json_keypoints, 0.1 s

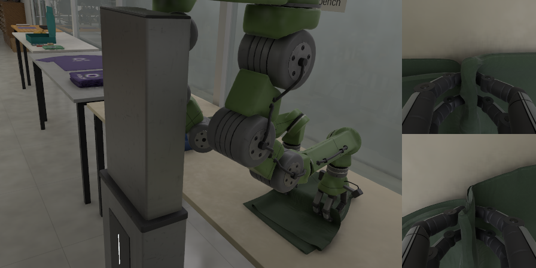R 449 -153 837, 2 0 -100, -100 -1 -2, 2, tips 19 -10 144, 18 9 143, -18 11 143, -18 -10 144. L 445 27 835, 2 0 -100, 100 0 2, 2, tips 18 10 144, 18 -8 143, -18 -9 144, -18 9 144. Base. Camera -416 -685 1459, 52 76 -38, 84 -54 6
{"right": {"points": [446.8, -153.1, 956.9, 460.5, -153.0, 837.2, 438.1, -153.2, 836.7], "thumb": [18.6, -9.7, 143.5], "index": [18.4, 8.7, 143.2], "middle": [-18.4, 10.6, 143.4], "ring": [-18.4, -9.5, 143.5]}, "left": {"points": [442.4, 27.1, 955.0, 455.6, 27.1, 835.3, 434.0, 27.0, 834.9], "thumb": [18.5, 9.9, 143.7], "index": [18.4, -7.7, 142.8], "middle": [-18.4, -9.1, 143.6], "ring": [-18.4, 8.7, 143.8]}, "base": [0.0, 0.0, 0.000]}

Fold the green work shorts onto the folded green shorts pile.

{"right": {"points": [445.5, -153.8, 971.0, 459.8, -153.4, 851.5, 439.8, -153.5, 850.8], "thumb": [18.5, 16.2, 127.4], "index": [18.4, -29.2, 116.2], "middle": [-18.4, -28.2, 116.5], "ring": [-18.4, 29.4, 115.5]}, "left": {"points": [442.5, 27.4, 969.1, 455.8, 27.6, 849.4, 435.8, 27.5, 848.8], "thumb": [18.4, -17.2, 126.4], "index": [18.4, 29.2, 115.7], "middle": [-18.4, 29.5, 115.1], "ring": [-18.4, -30.5, 114.6]}}
